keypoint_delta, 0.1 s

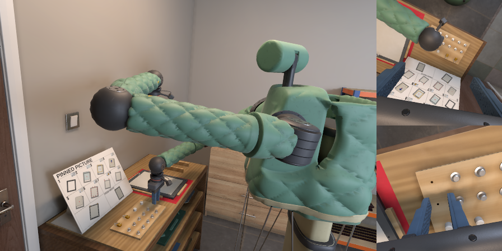R -131 725 1150, 0 100 0, -34 0 -94, 28. L -155 283 1115, 0 100 0, -15 0 -99, 110. Base. Camera 794, 2 25 97, 100 -6 0

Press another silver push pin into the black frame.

R507501467501501500501501500 L500500500500500499500500499 B500500500
